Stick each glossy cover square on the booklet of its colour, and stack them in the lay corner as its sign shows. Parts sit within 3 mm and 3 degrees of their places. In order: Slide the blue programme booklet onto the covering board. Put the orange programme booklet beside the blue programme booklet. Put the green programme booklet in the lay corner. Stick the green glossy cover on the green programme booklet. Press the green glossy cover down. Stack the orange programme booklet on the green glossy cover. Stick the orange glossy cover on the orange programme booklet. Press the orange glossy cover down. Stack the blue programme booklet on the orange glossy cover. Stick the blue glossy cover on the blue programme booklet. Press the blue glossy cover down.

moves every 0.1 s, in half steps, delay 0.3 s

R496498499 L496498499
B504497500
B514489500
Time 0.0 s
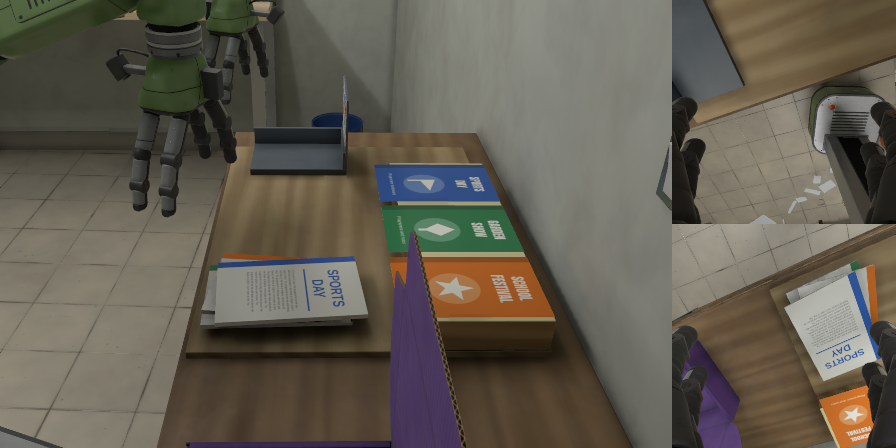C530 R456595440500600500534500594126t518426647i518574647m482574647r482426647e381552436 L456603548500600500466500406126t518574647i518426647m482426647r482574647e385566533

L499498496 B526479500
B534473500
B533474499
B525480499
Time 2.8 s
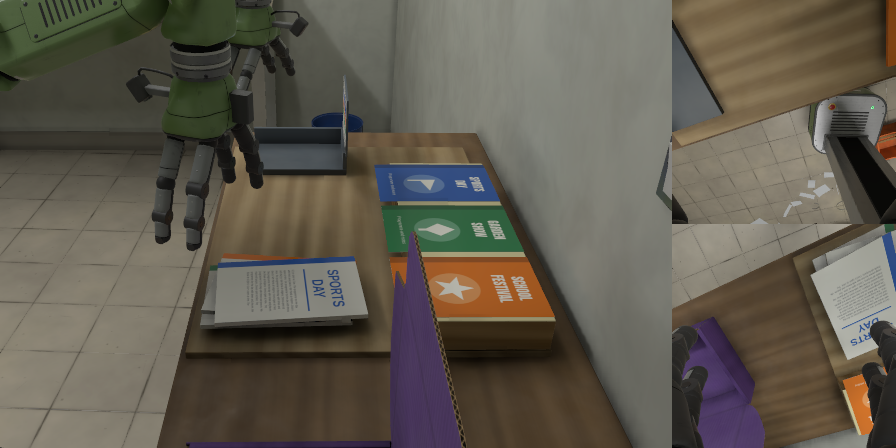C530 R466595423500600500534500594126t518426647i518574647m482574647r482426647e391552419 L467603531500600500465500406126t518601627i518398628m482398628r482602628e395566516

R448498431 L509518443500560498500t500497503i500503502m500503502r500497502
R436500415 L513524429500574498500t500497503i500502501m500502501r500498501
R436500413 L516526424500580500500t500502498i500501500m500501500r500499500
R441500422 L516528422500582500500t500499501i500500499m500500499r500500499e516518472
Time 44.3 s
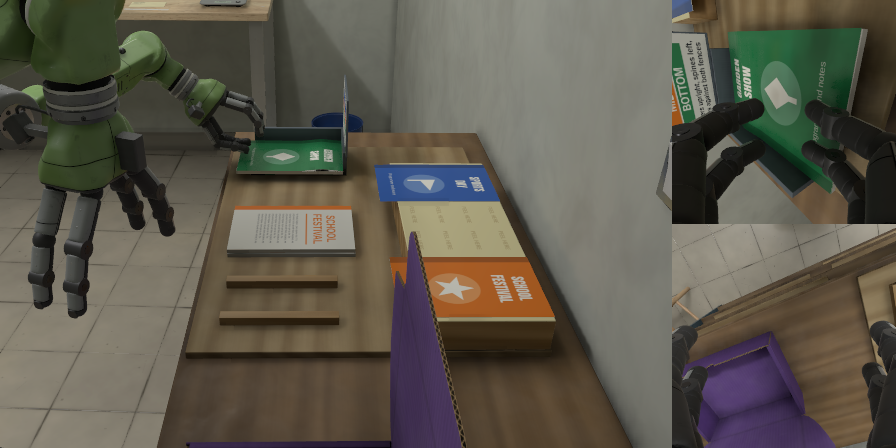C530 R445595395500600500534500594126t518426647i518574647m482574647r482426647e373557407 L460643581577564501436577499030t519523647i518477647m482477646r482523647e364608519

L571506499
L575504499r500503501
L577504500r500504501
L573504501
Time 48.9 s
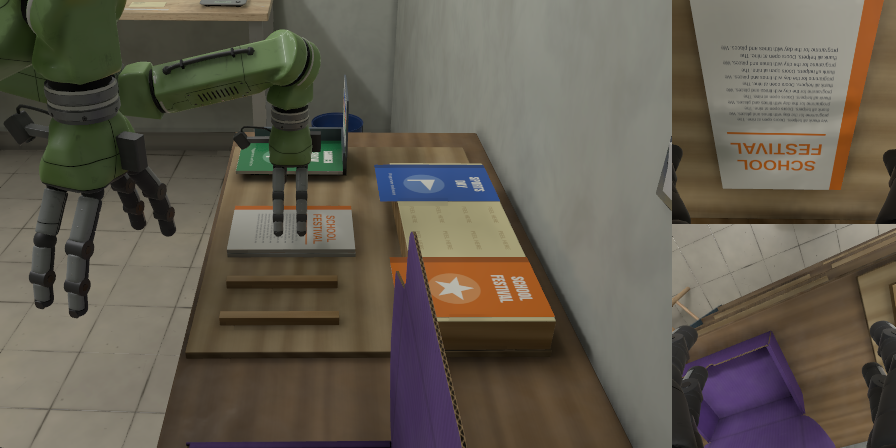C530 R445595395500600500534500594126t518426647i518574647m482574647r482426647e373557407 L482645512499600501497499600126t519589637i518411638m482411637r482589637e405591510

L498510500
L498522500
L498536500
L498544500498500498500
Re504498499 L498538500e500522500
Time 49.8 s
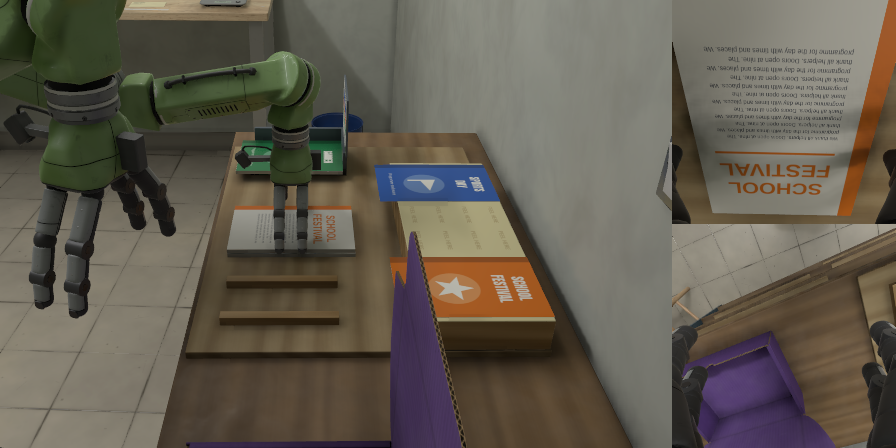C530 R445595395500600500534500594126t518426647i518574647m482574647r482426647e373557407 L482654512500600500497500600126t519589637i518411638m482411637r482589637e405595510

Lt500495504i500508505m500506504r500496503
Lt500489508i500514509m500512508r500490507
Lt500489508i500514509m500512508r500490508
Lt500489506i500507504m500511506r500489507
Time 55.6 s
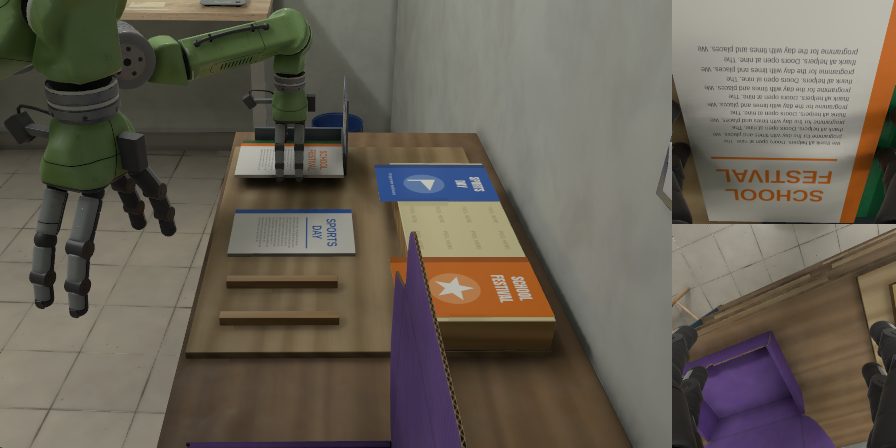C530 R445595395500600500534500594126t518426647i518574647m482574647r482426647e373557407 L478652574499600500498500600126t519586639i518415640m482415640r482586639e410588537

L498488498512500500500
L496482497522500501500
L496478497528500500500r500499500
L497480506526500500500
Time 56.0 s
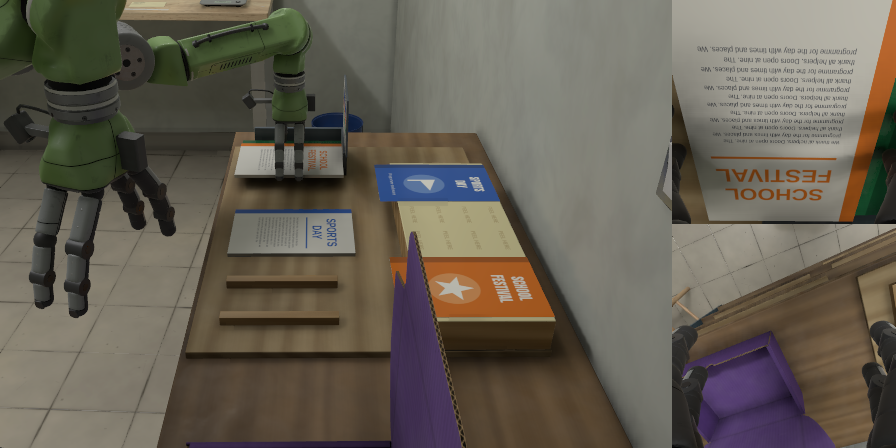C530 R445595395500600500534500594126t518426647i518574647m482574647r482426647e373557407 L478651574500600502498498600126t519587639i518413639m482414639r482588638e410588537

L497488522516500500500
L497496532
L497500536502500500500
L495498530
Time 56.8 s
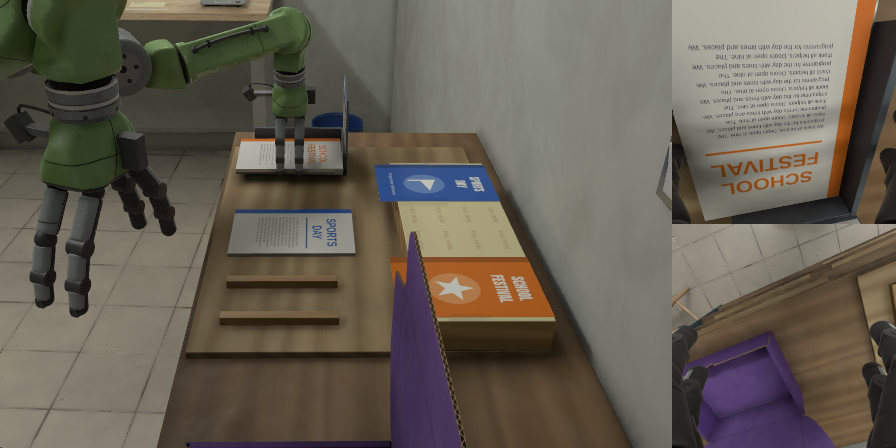C530 R445595395500600500534500594126t518426647i518574647m482574647r482426647e373557407 L478648582499598520498480598126t519587639i518412638m482413639r482587639e409590534

hold
hold
L497494493
L498488490
L499472482
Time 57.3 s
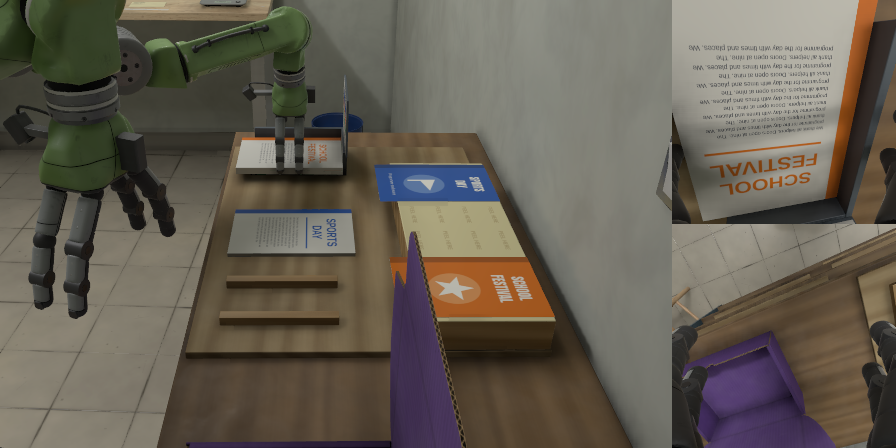C530 R445595395500600500534500594126t518426647i518574647m482574647r482426647e373557407 L478648583499598520498480598126t519587639i518412638m482412638r482587639e409590535

L498458475500498498500
L500448462497494495500
L504446448493488493500t500497502i500504502m500504502r500497502
L511456427488478488500t500492506i500509506m500509506r500491506
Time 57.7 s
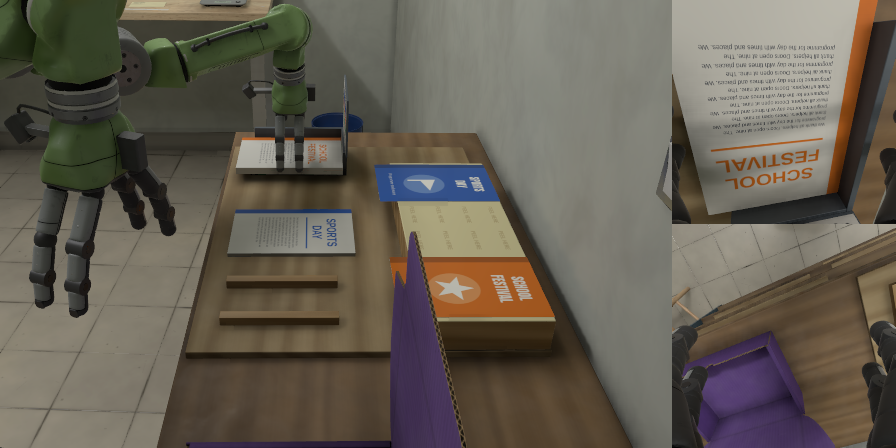C530 R445595395500600500534500594126t518426647i518574647m482574647r482426647e373557407 L478645581499598521498479598126t519587639i518413638m482413639r482587639e409589534

L514470409482470483500t500488508i500512508m500512508r500488508
L516482393479466481500t500489506i500511506m500512506r500488506
L519488390477464478500t500489503i500513504m500513504r500486504
L521492388477464478500t500492500i500514501m500514501r500486501
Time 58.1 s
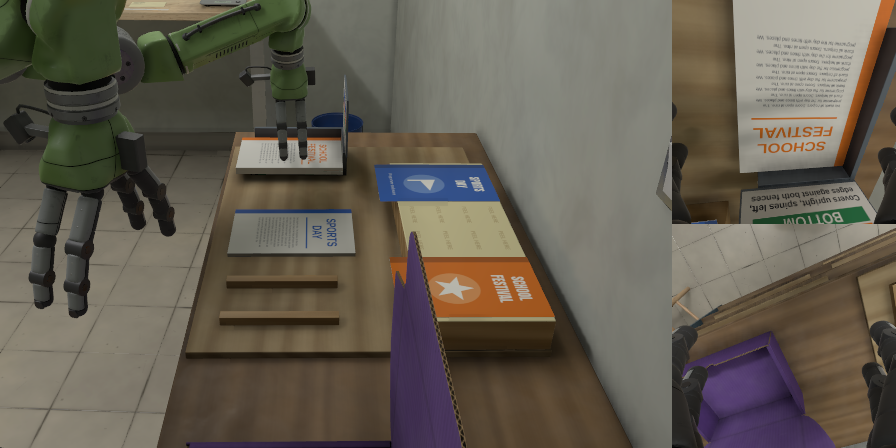C530 R445595395500600500534500594126t518426647i518574647m482574647r482426647e373557407 L479635570503599517488484598126t519584641i518416640m482416640r482584640e407588530

L525496389477464476500t500495500i500512500m500512500r500488500
L529498389477464476500t500498500i500511500m500511500r500489500
L531502389477464476500t500497500i500512500m500511500r500489500
L533502390477464476500t500492500i500512500m500511500r500489500
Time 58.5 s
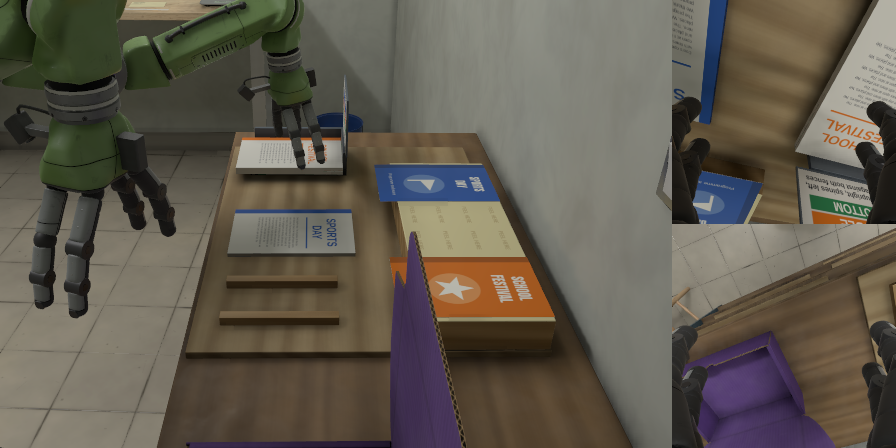C530 R445595395500600500534500594126t518426647i518574647m482574647r482426647e373557407 L484633548515599505463501593122t519570647i518432647m482432647r482567647e402589523

L531504391477464476500t500489500i500512500m500511500r500489500
L531504391477464476500t500489500i500512500m500511500r500489500
L531504391477464476500t500490500i500512500m500511500r500489500
L533504390477464476500t500491500i500512500m500511500r500489500
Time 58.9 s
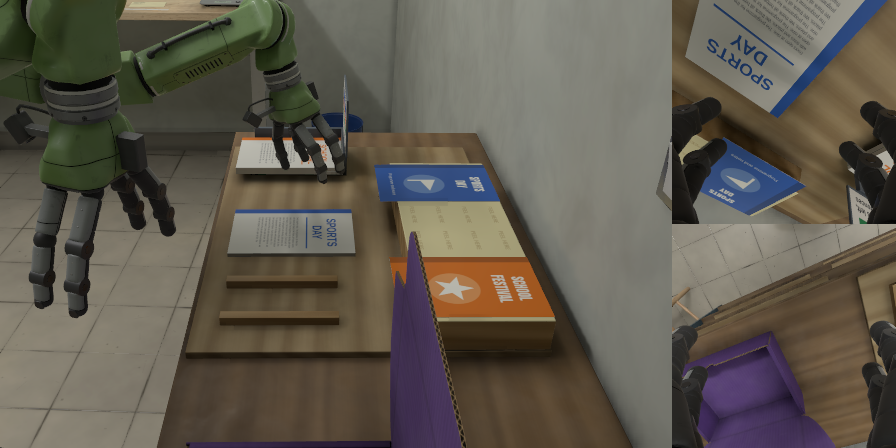C530 R445595395500600500534500594126t518426647i518574647m482574647r482426647e373557407 L491633525531595496442522578102t519564647i518446647m482446647r482554647e397593515

L533502390477464476500t500491500i500512500m500512500r500488500
L531504389477464476500t500490500i500512500m500512500r500488500
L531504389477464476500t500490500i500512500m500512500r500488500
L533502390479464477500t500490500i500512500m500512500r500488500
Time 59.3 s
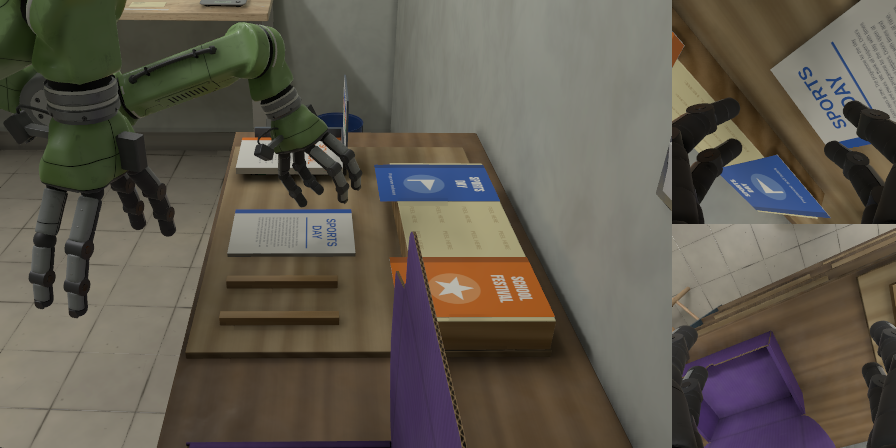C530 R445595395500600500534500594126t518426647i518574647m482574647r482426647e373557407 L499634502548587492429544556075t518551647i518460647m482459647r482541647e393597508

L533504390479464477500t500488500i500505500m500507500r500494500
L534506394479466477500t500488500i500505500m500506500r500494500
L535512402481468477500t500488500i500503500m500504500r500496500
L536522423485474481500t500497499m500503499r500497499
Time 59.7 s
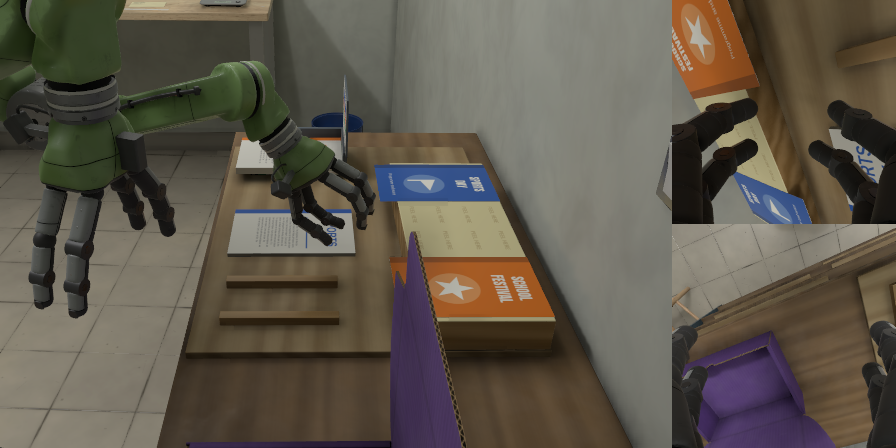C530 R445595395500600500534500594126t518426647i518574647m482574647r482426647e373557407 L506635480563578494426562528049t518539647i518474647m482472647r482527647e392599500

L535532445490482486500t500495498i500510497m500510497r500490497
L529532472495490493500t500497500i500501500m500501500r500499500
L520526491
L510514502t500497501
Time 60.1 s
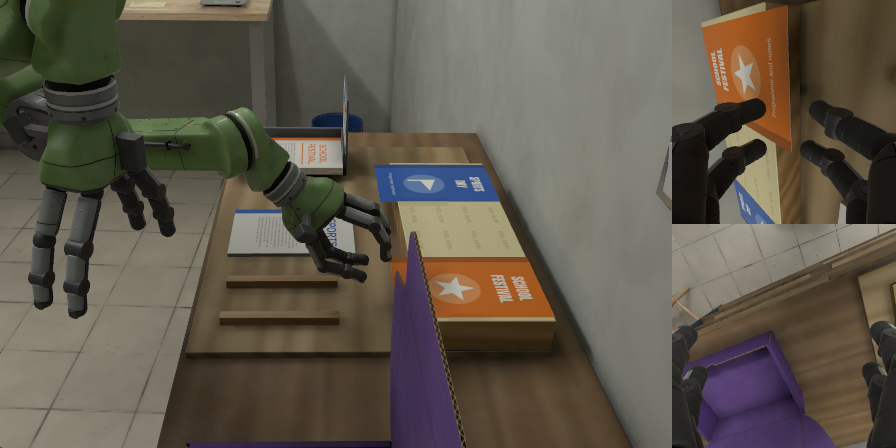C530 R445595395500600500534500594126t518426647i518574647m482574647r482426647e373557407 L514638460574567500433574503031t518526647i518479647m482478647r482522647e397599490

Lt500498499i500503499m500503499r500497499
Lt500498500i500499500m500499500r500501500
hold
hold
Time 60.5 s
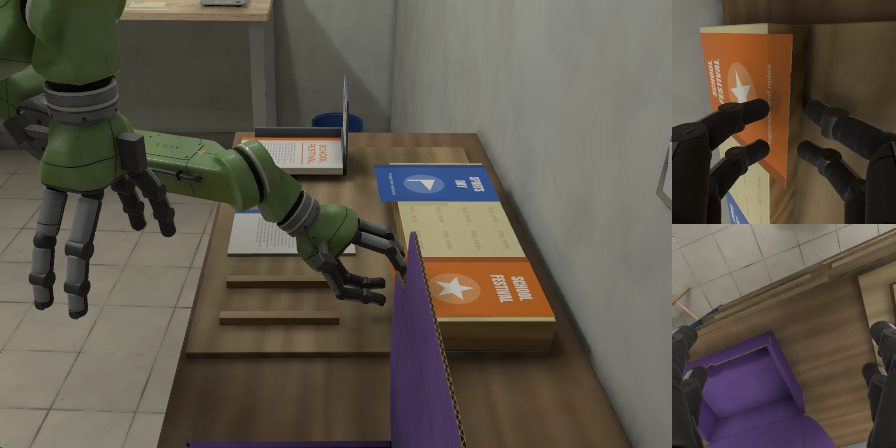C530 R445595395500600500534500594126t518426647i518574647m482574647r482426647e373557407 L519643456576565502435576498026t518523647i518480647m482480647r482520647e401598487

hold
L498500502
L497500504
hold
hold
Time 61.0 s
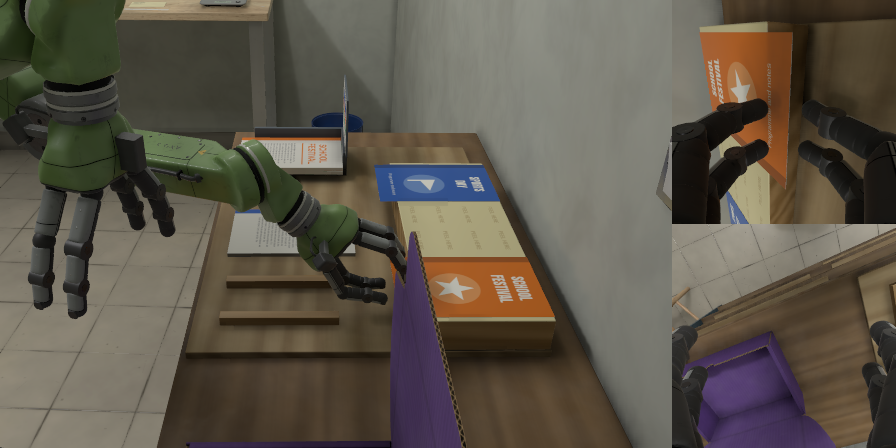C530 R445595395500600500534500594126t518426647i518574647m482574647r482426647e373557407 L519643456576565502435576498025t518521647i518480646m482480646r482520646e401598487

hold
L508502501500500498500
L516508502
L520508501498500498500
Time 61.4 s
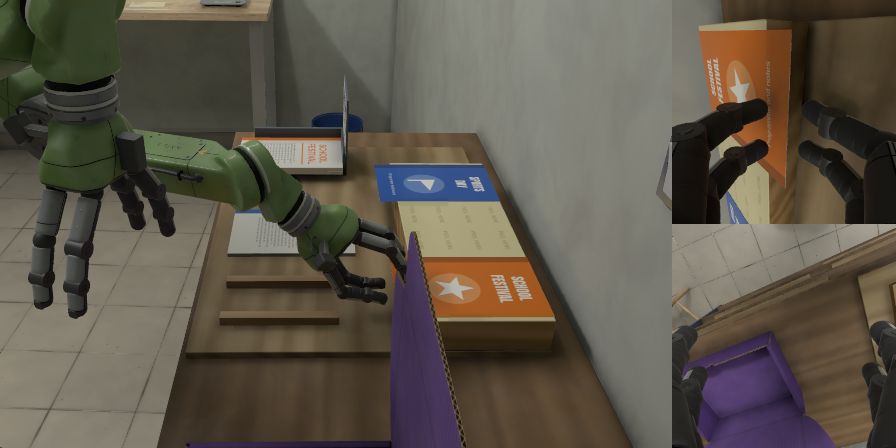C530 R445595395500600500534500594126t518426647i518574647m482574647r482426647e373557407 L519643456576565502435576498025t518521647i518480646m482480646r482520646e401598487

L518504503
L510500502
hold
hold
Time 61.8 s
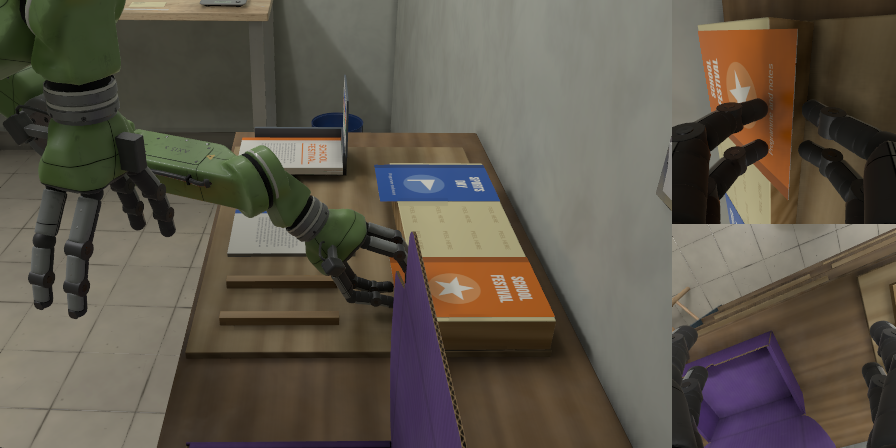C530 R445595395500600500534500594126t518426647i518574647m482574647r482426647e373557407 L523645456577564502436577498025t518521647i518480646m482480646r482520646e404597487

Lt500497500i500502500m500502500r500498500
Lt500495500i500505500m500505500r500495500
Lt500495500
Lt500495500i500505500m500505500r500495500
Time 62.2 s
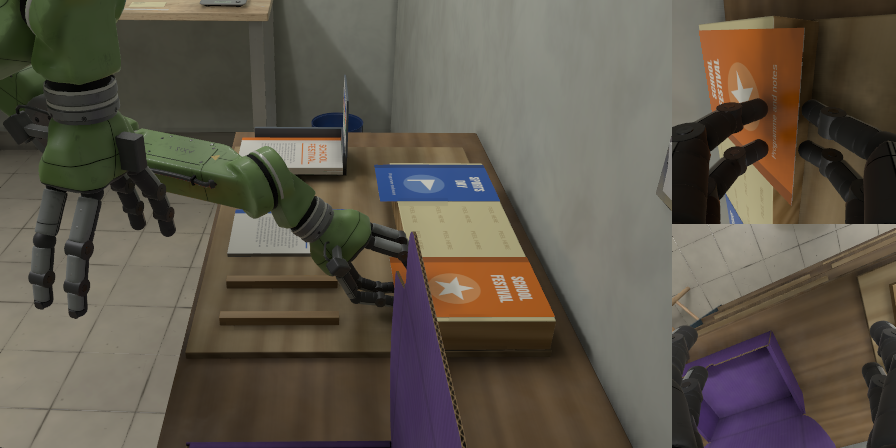C530 R445595395500600500534500594126t518426647i518574647m482574647r482426647e372557407 L524645457577564502436577498025t518521647i518480646m482480646r482520646e405596487

Lt500495500i500505500m500505500r500495500
Lt500495500i500505500m500505500r500495500
Lt500495500i500505500m500505500r500495500
Lt500495500i500505500m500505500r500495500
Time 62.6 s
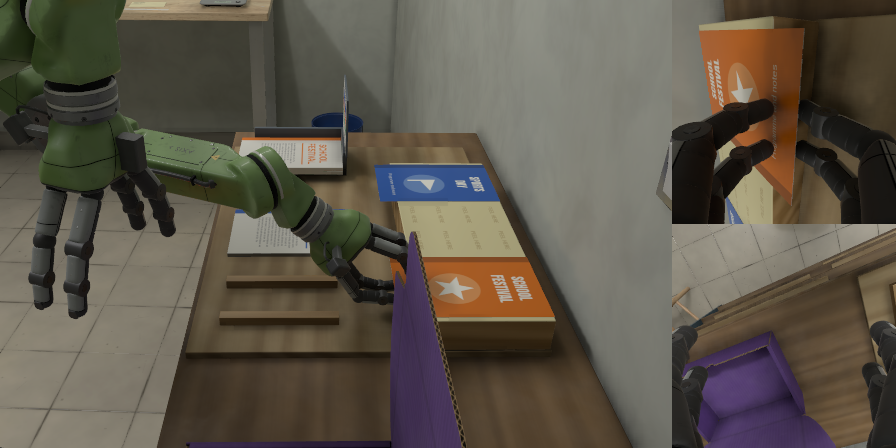C530 R445595395500600500534500594126t518426647i518574647m482574647r482426647e373557407 L524645457577564502436577498014t518514647i518485646m482485647r482515647e405596487

Lt500495500i500505500m500505500r500495500
Lt500500499i500501500m500501500r500495500
Lt500498499i500502499m500502499r500499499
Lt500492497i500511495m500511495r500491496
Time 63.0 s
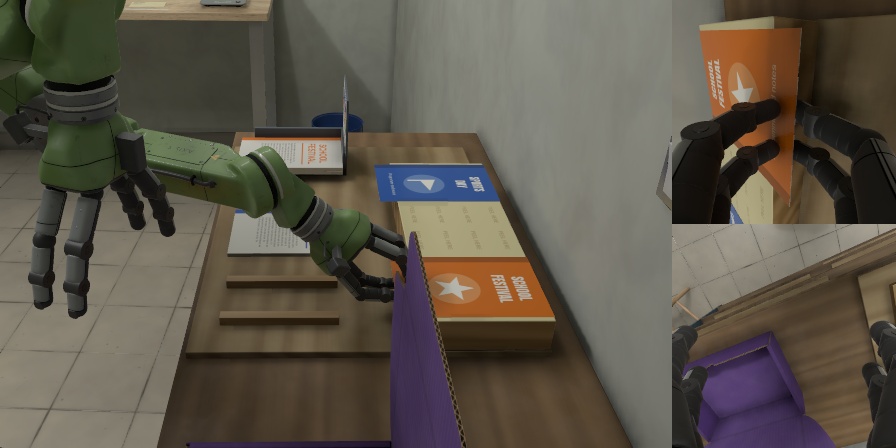C530 R445595395500600500534500594126t518426647i518574647m482574647r482426647e373557407 L524645457577564502436577498003t518509647i518490647m482490647r482510647e405596487

Lt500486494i500520490m500520490r500483491
Lt500483491i500525486m500526486r500478487
Lr500480488
Lt500487493i500524487r500481489
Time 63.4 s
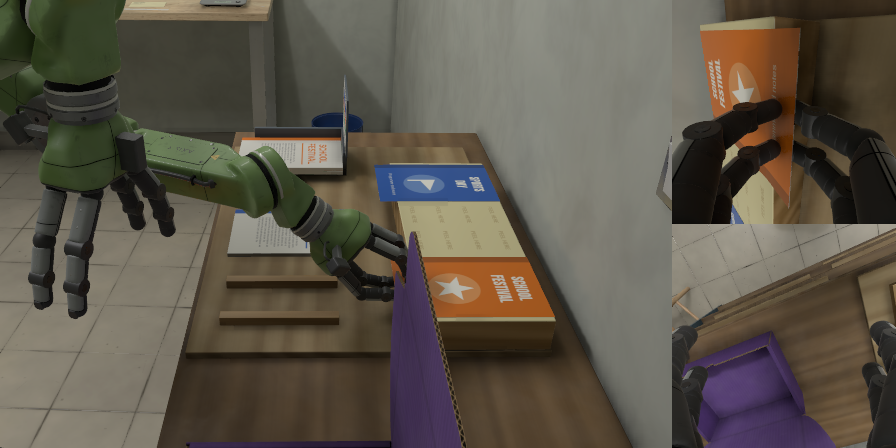C530 R445595395500600500534500594126t518426647i518574647m482574647r482426647e373557407 L524645457577564502436577498000t518507646i518491646m482491647r482506646e405596487

hold
hold
L498500502
L504492501
L512476502
